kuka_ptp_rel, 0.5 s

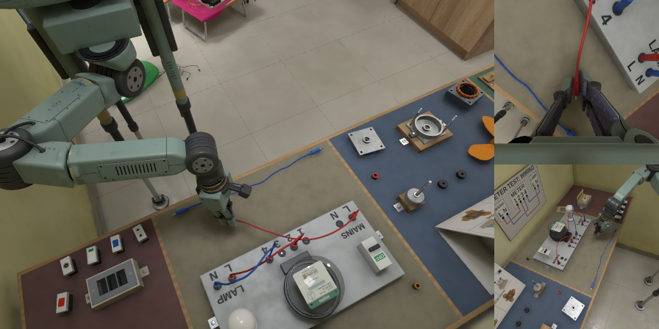R joints 41 107 -89 123 -89 75 26, 658 170 60, 24 8 -97, 83 -54 16, 12. Torso joints 617. Base. Camera 958 147 836, -49 13 -86, 33 94 -4

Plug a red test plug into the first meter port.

PTP_REL {A1 -1.90, A2 -0.12, A3 -0.53, A4 6.76, A5 -19.50, A6 -3.81, A7 24.54}
GRIP(0.0)
SET_torso({t1 0.8})
